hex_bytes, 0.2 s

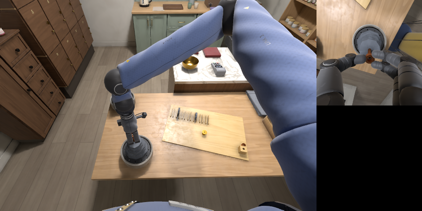R -135 683 367, 0 100 0, 31 0 -95, 13, tips 0 -20 158, 15 15 160, -15 16 160. Base. Head 0 50. Camera 1726, 0 77 64, 100 0 0

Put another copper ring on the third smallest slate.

8047FF839800800800FFF800800800800800800800800800800800800800800
